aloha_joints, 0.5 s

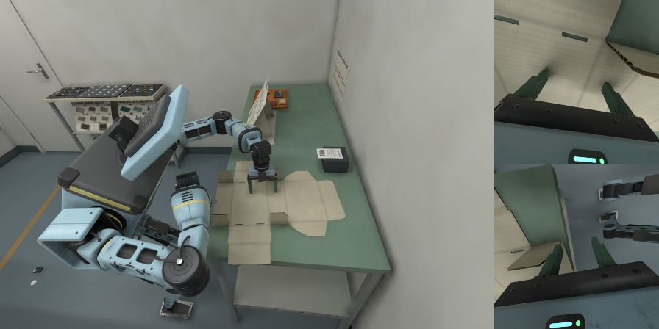R joints 127 19 -86 130 -85 92 17, 326 -37 48, 0 -1 -100, -100 -6 0, 55. L joints 123 37 -89 92 -85 81 -32, 567 155 16, 1 -18 -98, 100 5 0, 101. Torso joints 290. Base. Camera 622 -586 802, -12 76 -64, 99 8 -8
[2.151, 0.647, -1.555, 1.612, -1.489, 1.420, -0.560, 0.92, 2.223, 0.337, -1.507, 2.262, -1.481, 1.609, 0.295, 0.50, 0.290, 0.000, 0.000, 0.000]

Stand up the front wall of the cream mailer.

[2.126, 0.645, -1.570, 1.609, -1.508, 1.397, -0.563, 0.93, 2.294, 0.345, -1.481, 2.216, -1.481, 1.631, 0.250, 0.50, 0.290, 0.000, 0.000, 0.000]
